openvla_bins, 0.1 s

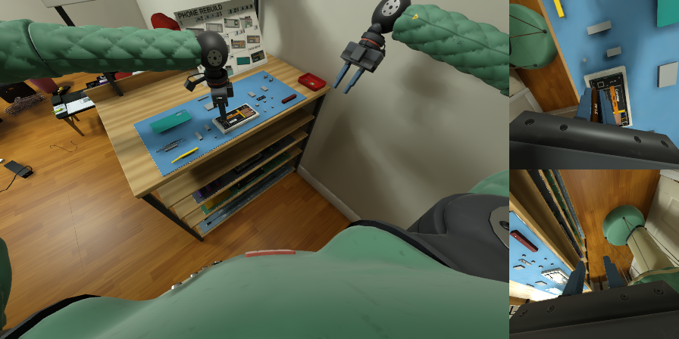R 306 -291 600, -39 74 55, 62 65 -44, 34. L -115 -203 629, 0 55 84, -18 -82 54, 12. Base. Camera 497, 0 -55 -83

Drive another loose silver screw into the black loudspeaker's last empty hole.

128 128 128 128 128 128 78 128 128 128 128 128 128 1 128 128 128
